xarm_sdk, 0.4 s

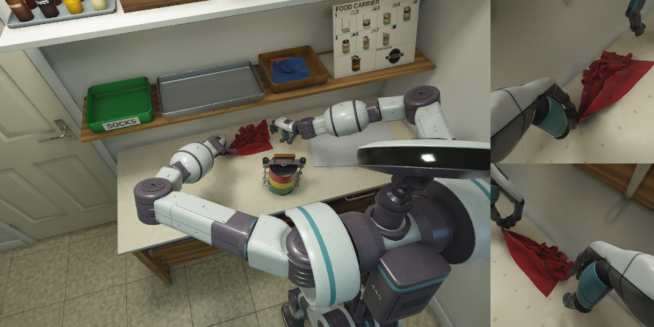R 786 2 890, 23 9 -97, 90 36 24, 43, tips 21 27 153, 30 90 154, 6 90 155. L 786 310 848, 8 -1 -100, -97 24 -8, 0, tips 21 -54 150, 31 -71 154, 6 -64 151. Base. Camera -142 396 2036, 57 -13 -81, -25 -97 -2
right.set_servo_cartesian([785.9, 2.1, 889.5, 166.0, 0.1, 111.4])
right.set_gripper_position(307)
right.move_thumb(21.4, 26.6, 152.9)
right.move_index(29.8, 89.8, 154.4)
right.move_middle(5.6, 90.3, 154.6)
left.set_servo_cartesian([786.3, 310.0, 848.3, -175.3, 0.4, -103.7])
left.set_gripper_position(0)
left.move_thumb(20.7, -54.1, 149.7)
left.move_index(30.7, -70.9, 153.7)
left.move_middle(6.4, -64.2, 151.3)
base.move(0.0, 0.0, 0.0)

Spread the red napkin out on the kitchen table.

right.set_servo_cartesian([798.7, 37.9, 872.5, 162.9, 0.4, 106.9])
right.set_gripper_position(309)
right.move_thumb(21.5, 26.5, 152.9)
right.move_index(29.7, 89.9, 154.4)
right.move_middle(5.7, 89.8, 154.6)
left.set_servo_cartesian([786.2, 309.8, 848.2, -175.3, 0.3, -103.7])
left.move_thumb(23.9, -68.7, 143.7)
left.move_index(29.5, -55.8, 147.7)
left.move_middle(6.7, -63.5, 150.5)
base.move(-0.1, 0.0, 0.0)
